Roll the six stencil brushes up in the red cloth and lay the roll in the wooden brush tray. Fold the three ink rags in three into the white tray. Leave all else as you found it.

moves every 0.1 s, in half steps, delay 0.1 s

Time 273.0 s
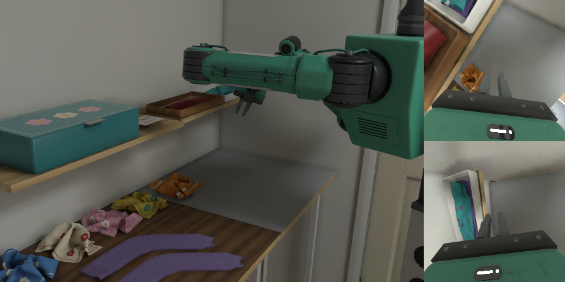C517 R557590717462584540578552465017e641606669 L529607664475586544596528500017e492548561

R509544490495500496500 L476568470513480477500
R509544490495500496500 L476568470515480477500
R507544490495502496500 L473568471515480479500e487554446
R507546490493502496500 L473566473512482481500e492548452
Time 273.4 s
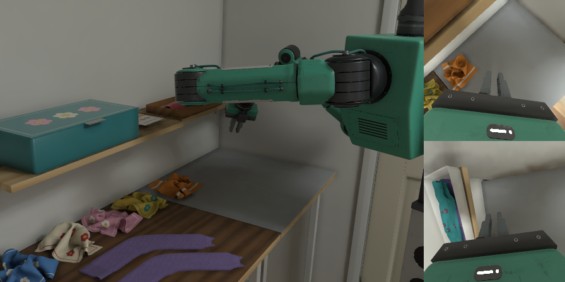C517 R558598715464586537579549463014e644610667 L524620658482585549598512515014e489558552

R507546492493500496500 L471564479509484484500e495540461
R506546495493500496500 L469562484507488490500
R503548497493502496500 L465560491506492495500
R501550498494502494500 L464558495503494497500
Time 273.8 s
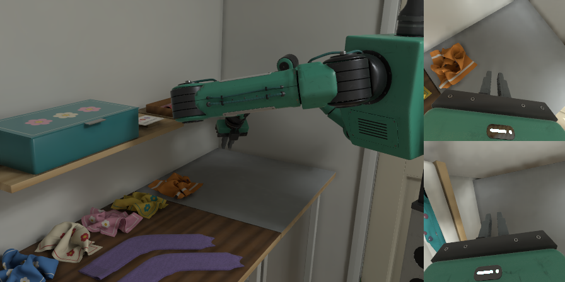C517 R559610714468589532581543459014e646614664 L515636654485584553596500527014e488569541

R499550498494500494500 L461556497
R499548498492500493500 L461554499500496500497
R501548498492502493500 L461554499501496502500
R501550498494502494497e491506487 L461554499501496502500e507520504
